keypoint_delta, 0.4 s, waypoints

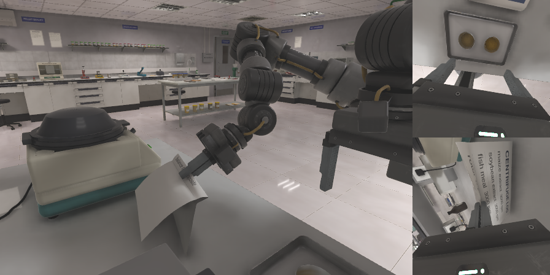R -47 244 486, -79 54 -29, 51 84 18, 2. L 223 185 288, 0 100 0, -52 0 85, 110. Camera 377, 0 30 95, 100 1 0

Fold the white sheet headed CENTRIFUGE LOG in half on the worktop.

R533548510508516503516521506 L500500499
